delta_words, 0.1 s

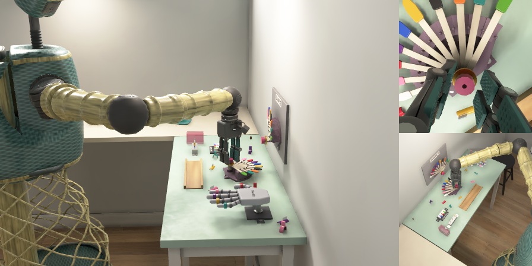R 103 609 1585, 0 100 0, -84 0 -54, 35. Camera 677, -1 31 95, 100 2 0

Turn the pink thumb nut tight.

R right 1 up 1 away 1 ccw 25
